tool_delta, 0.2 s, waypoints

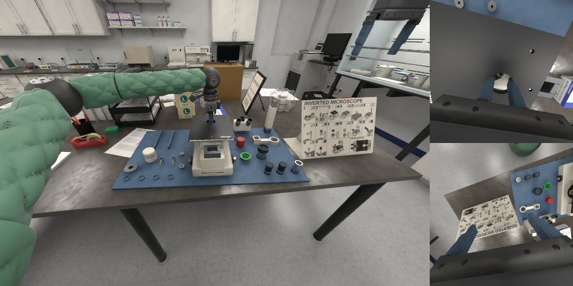R 508 39 540, 0 100 0, -100 0 -3, 110. L -20 355 646, 0 100 0, -5 0 100, 27. Base. Head -1 36. Camera 1416, 0 60 80, 100 0 0

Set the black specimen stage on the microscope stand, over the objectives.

R500500500500500500500 L500499509501500500515 B500500500
